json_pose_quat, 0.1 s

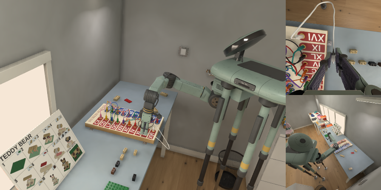R 336 546 888, 5 5 -100, -65 76 1, 11. Base. Camera -531 1322 1749, 67 -57 -47, -62 -78 7
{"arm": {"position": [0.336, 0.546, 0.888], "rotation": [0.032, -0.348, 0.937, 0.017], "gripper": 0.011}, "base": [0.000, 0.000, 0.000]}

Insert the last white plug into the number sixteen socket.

{"arm": {"position": [0.356, 0.536, 0.931], "rotation": [-0.030, -0.290, 0.956, -0.005], "gripper": 0.000}}
